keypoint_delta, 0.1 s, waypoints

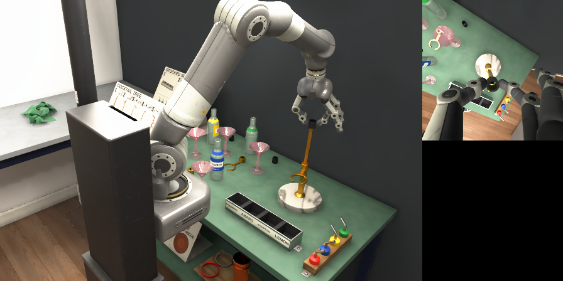R 376 528 1171, 14 98 15, 93 -8 -35, 22, tips 0 -24 176, 30 95 176, 0 21 178, -30 95 176. Base. Camera 879, 1 47 88, 100 -3 0

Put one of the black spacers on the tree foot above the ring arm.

R505534513505502470477505481t500505499i500502499m500493498r500502499 B500500500
